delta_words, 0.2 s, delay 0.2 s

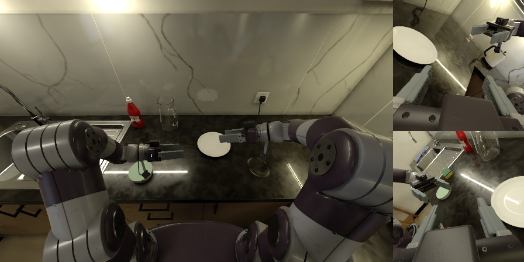R 118 377 374, -86 42 30, 48 40 78, 68. L -76 439 350, 96 18 23, 29 -53 -79, 94. Base. Head 0 43. Camera 1466, 0 68 73, 100 0 0

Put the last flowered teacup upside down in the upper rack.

R right 1 down 11 away 2 tipaway 0 L right 1 down 10 away 1 tipaway 0
